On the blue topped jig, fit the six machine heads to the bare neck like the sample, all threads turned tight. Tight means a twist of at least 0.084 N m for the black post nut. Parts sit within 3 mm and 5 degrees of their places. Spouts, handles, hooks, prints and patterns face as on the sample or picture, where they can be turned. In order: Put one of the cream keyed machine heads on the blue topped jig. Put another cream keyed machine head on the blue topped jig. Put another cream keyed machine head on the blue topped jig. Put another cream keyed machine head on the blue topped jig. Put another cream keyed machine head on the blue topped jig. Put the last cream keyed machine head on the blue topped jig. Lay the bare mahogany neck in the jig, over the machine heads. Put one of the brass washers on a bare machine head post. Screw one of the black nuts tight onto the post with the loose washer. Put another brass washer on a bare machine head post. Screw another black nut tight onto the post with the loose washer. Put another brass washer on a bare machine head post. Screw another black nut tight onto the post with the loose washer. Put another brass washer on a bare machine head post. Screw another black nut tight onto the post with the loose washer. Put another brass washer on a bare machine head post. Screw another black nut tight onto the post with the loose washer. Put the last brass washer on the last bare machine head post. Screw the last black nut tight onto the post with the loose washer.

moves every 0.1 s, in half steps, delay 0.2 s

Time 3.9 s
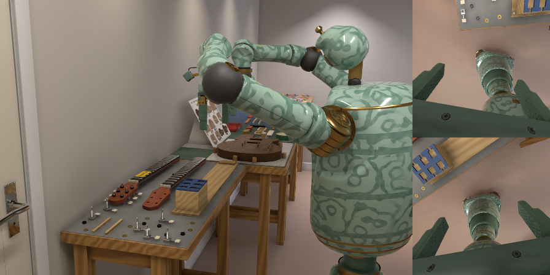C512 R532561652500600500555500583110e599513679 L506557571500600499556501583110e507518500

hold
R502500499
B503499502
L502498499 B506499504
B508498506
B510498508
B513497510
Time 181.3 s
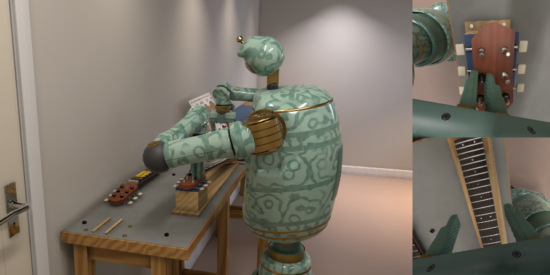C512 R518607742500600500596500473070e591560744 L492617632499600499422500562012e464580567

L502504498500560498500
hold
hold
L502504498498500500500
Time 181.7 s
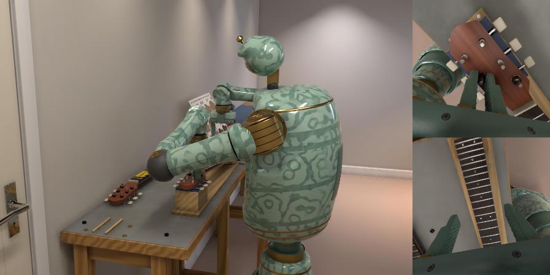C512 R518607741500600500596500473070e591560744 L492617632500600500467500594012e466587568

hold
L500500500500500500500
hold
hold
hold
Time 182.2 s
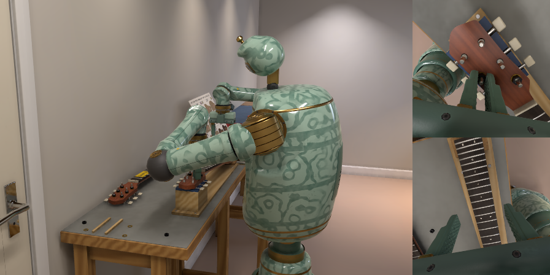C512 R518607741500600500596500473070e591560744 L492617632500600500467500594012e466587569

L502502498500496500510
L502502498500490500508
L502502500498476500500
L500500500500456500500
L500498500500430500500
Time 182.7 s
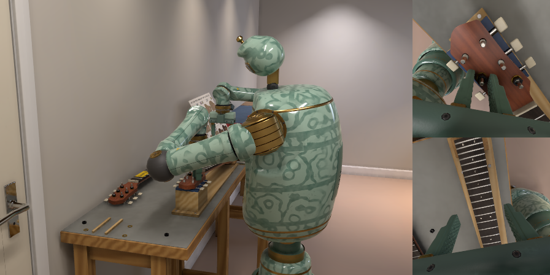C512 R518607741500600500596500473070e591560744 L492617631500600500464500593020e466587568

L500498498500408500500e488468494
L500498498500398502500
L502500500502396500500
L500498500502396500500
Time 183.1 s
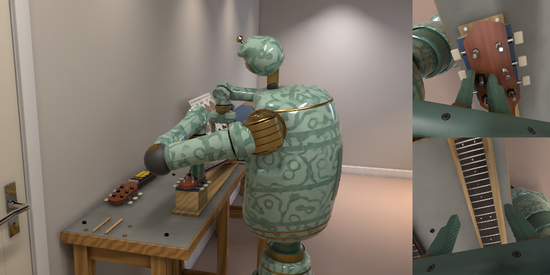C512 R518607741500600500596500473070e591560744 L492617632500600499423501564020e464581568

L500498500500398500500e492464496
L500498500500398500500
L500498500500396502500
L500498498500396502500
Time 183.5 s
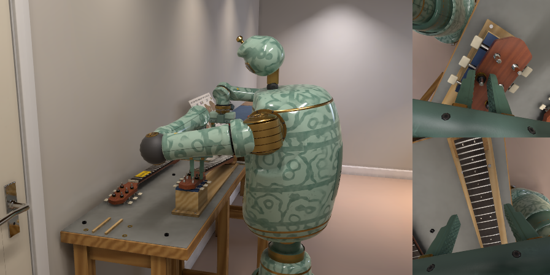C512 R518607741500600500596500473070e591560744 L492617631500600499401500490020e462572566

L502498498502398500500e496466496
L500500498502398500500
L500500500500396500500
L502498500500396500500
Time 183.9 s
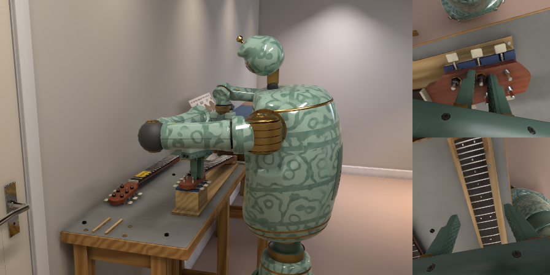C512 R518607741500600500596500473070e591560744 L492617631500600499437499422020e461563566

L502498500500396500500
L500498500500396500500e502466502
L500498500500396500500
L500498498500398500500
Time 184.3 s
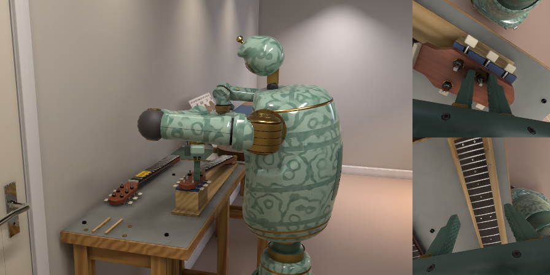C512 R518607741500600500596500473070e591560744 L492617631500600499512499401020e461554567

L500498498502400500500
L502498500502408500500
L502498500500420500480
L500500500500444500500
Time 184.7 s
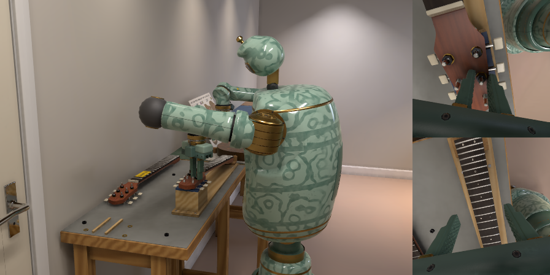C512 R518607741500600500596500473070e591560744 L492617631500600499579500438020e462545567

L500500500500470500500
L500500498500510500500
L500500498500550500500
L500500498500582500500
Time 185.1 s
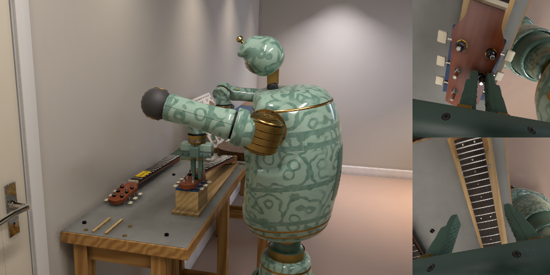C512 R518607741500600500596500473070e591560744 L492617631500600499598500478012e463540568

L502502500500600500500
L502502500500608500500e492550496
L502502500498610500500
L502502500498610500500
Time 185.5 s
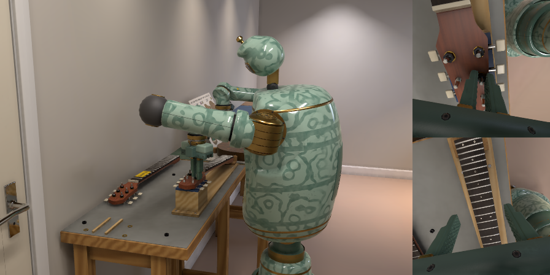C512 R518607741500600500596500473070e591560744 L492617631500600499572500430012e462546567

L502502500500608500500
L502502498500608498500e498552494
L502502498500610498500
L502502498500610500500
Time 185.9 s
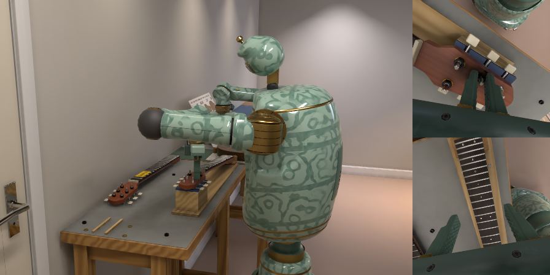C512 R518607741500600500596500473070e591560744 L492617631499600499496499400012e461555567

L502502498500608500500
L502504500498608500500e504548502
L502504500498610500500
L502504500500610498500
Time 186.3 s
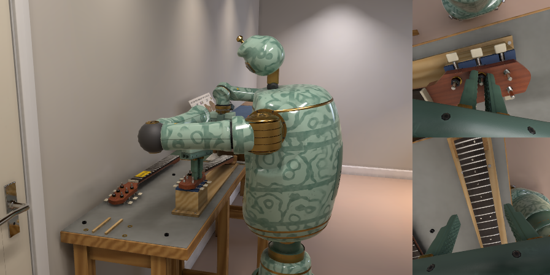C512 R518607742500600500596500473070e591560744 L492617631500600500423499436012e461565566

L502504498500610498500
L502504498500608500500e512548504
L502504500498608500500
L502504500498602498500
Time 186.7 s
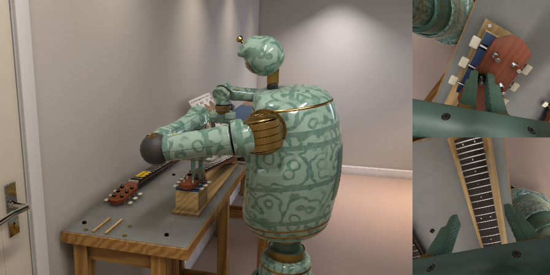C512 R518607741500600500596500473070e591560744 L492617631500600500401500514012e462574566

L502504498498594498500e514542506
L502504498500582498500
L502504500500566498500
L502504500500538500500
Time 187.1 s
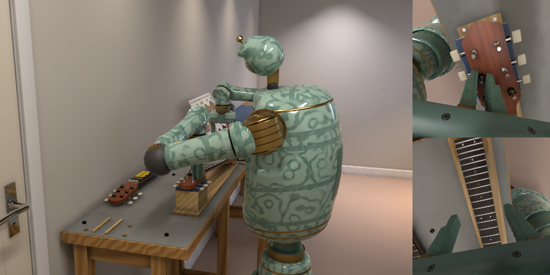C512 R518607742500600500596500473070e591560744 L492617632500600499439501579012e465583568

hold
hold
L500500500
hold
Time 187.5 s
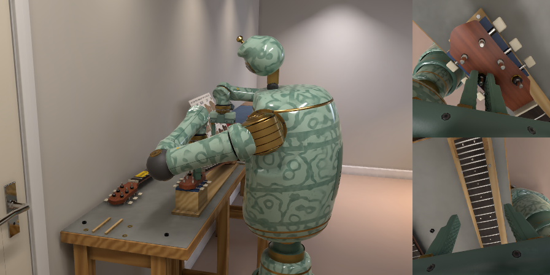C512 R518607741500600500596500473070e591560744 L492617632500600499467500594012e466586568

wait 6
L500500500500500500510
L500500500500500500508
hold
L502494498
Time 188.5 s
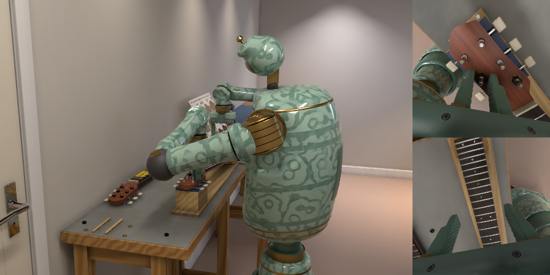C512 R518607741500600500596500473070e591560744 L492617632500600499467501594021e466586568

L502486498
L500468498
L498448498500496500500
L476446482500478500500
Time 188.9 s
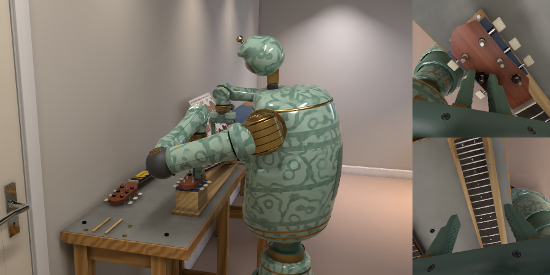C512 R518607741500600500596500473070e591560744 L492615631500600499467501594020e465585568

L444462456500450500505
L420490436500430498500
L408516426500420500500
L406538426500418500500e506524402
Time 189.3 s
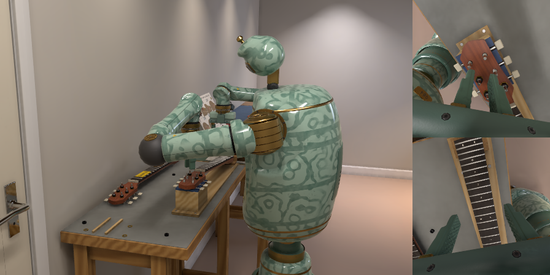C512 R518607742500600500596500473070e591560744 L484605625500600499443500582025e461573563

L410552430500420502500e516540412
L412562430500422502500
L414566430500422502500
L414568432500424502500
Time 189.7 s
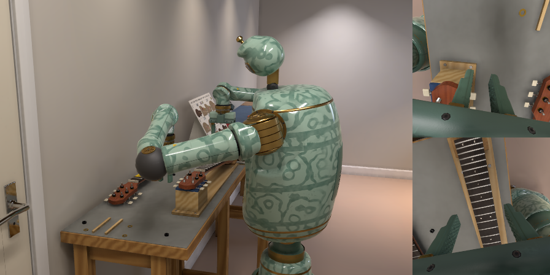C512 R518607741500600500596500473070e591560744 L463614610500600500406500534025e462577541

L416566434498426502500
L426564442498436502500
L442562456500450502500
L466550472500468502500
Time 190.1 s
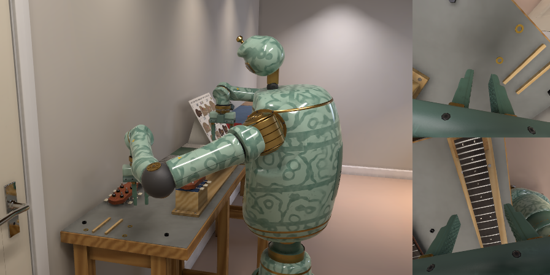C512 R518607741500600500596500473070e591560744 L445629595501600500403500477025e468585528

L488534488
L498518500
L502506502
hold
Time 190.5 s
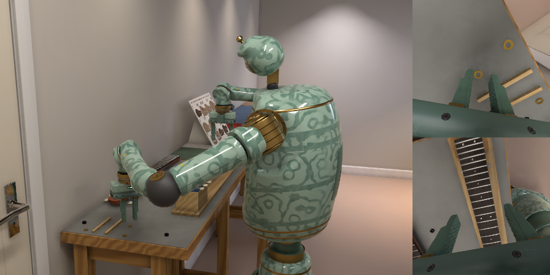C512 R518607741500600500596500473070e591560744 L438639590500600500409500458025e471590526

hold
hold
L500500502
hold
L500506504
